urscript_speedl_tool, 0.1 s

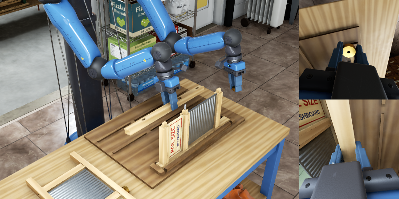R 74 887 1262, 17 97 -17, -68 24 69, 30. L 364 911 1429, 14 98 -17, 40 -21 -89, 29. Base. Camera 1055, -1 56 83, 100 1 0

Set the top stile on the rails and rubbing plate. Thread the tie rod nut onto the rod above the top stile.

speedl(in_tool([0.000, -0.135, -0.217, 0.66, 0.08, 0.06]), a=5) # right
rq_move(201) # right
speedl(in_tool([0.065, -0.080, -0.213, -0.51, 0.18, -0.32]), a=5) # left
rq_move(203) # left
set_base([0.000, 0.000, 0.00])
